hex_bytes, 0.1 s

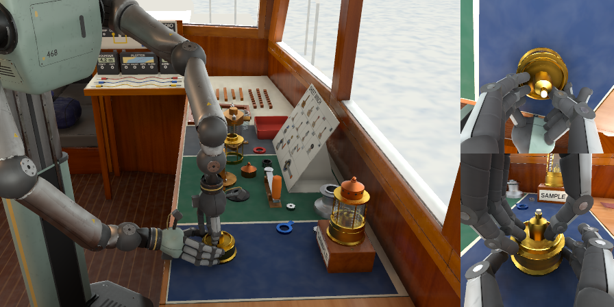R -49 777 984, 95 26 20, 23 -10 -97, 86, tips 0 -51 146, 23 74 147, 0 52 147, -23 49 148. L -46 749 991, 0 100 0, 26 0 -96, 26, tips 0 25 145, 23 -21 147, 0 -18 146, -23 -26 146. Base. Camera 810, 0 45 89, 100 0 0

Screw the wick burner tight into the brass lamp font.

8008008008008008006F88008008008008008008008008008008008007FA8077FF7F8805566AB88008167FE8008008008007E17FE800800800800800800
